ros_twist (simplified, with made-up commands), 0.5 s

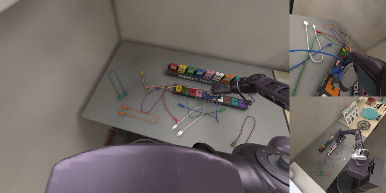R 406 -374 852, 4 4 -100, 27 96 5, 6, tips 15 25 90, 15 50 92, 6 38 53, -8 36 47, -18 35 43. Base. Head 0 63. Camera 113 -4 1433, 45 0 -89, 0 -100 0

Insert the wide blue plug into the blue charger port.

twist: {linear: {x: 0.041, y: 0.017, z: 0.003}, angular: {x: 0.02, y: 0.03, z: 0.00}}
gripper: {position: 0.000}
thumb: {thumb_x: 0.002, thumb_y: 0.020, thumb_z: -0.014}
index: {index_x: 0.003, index_y: -0.016, index_z: -0.014}
middle: {middle_x: 0.000, middle_y: 0.000, middle_z: 0.000}
ring: {ring_x: 0.000, ring_y: 0.000, ring_z: 0.000}
little: {little_x: -0.001, little_y: 0.002, little_z: -0.002}
cmd_vel: {linear: {x: 0.000, y: 0.000}, angular: {z: 0.000}}
head: {pan: 0.00, tilt: 0.00}
